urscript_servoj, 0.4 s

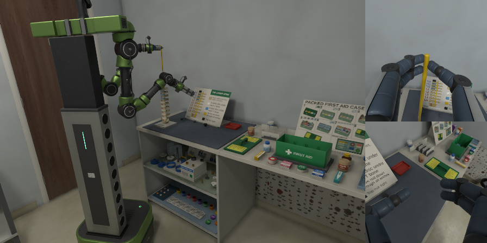R joints 46 -13 138 6 -69 97, 337 -578 1124, 5 -84 -54, -96 -19 21, 45, tips 0 -32 129, 12 30 130, -12 31 131. L joints -46 38 112 25 -65 80, 567 -287 1450, 88 -47 -7, -48 -88 0, 3, tips 0 10 145, 12 -10 146, -12 -10 146. Torso joints 725. Base. Camera -1355 -899 1507, 92 23 -32, 22 -97 -6
servoj([0.7966, -0.2268, 2.4155, 0.1086, -1.2030, 1.6964]) # right
rq_move(163) # right
set_thumb([0.000, -0.032, 0.129]) # right
set_index([0.012, 0.030, 0.130]) # right
set_middle([-0.012, 0.031, 0.131]) # right
servoj([-0.8091, 0.6547, 1.9489, 0.4286, -1.1314, 1.3986]) # left
rq_move(249) # left
set_thumb([0.000, 0.010, 0.145]) # left
set_index([0.012, -0.010, 0.146]) # left
set_middle([-0.012, -0.010, 0.146]) # left
set_torso([0.725])
set_base([0.000, 0.000, 0.0000])

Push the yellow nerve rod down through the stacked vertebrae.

rq_move(162) # right
servoj([-0.8084, 0.6488, 1.9534, 0.4323, -1.1283, 1.3968]) # left
rq_move(255) # left
set_thumb([0.000, -0.007, 0.137]) # left
set_index([0.012, 0.006, 0.139]) # left
set_middle([-0.012, 0.004, 0.139]) # left
set_base([0.000, 0.000, 0.0005])
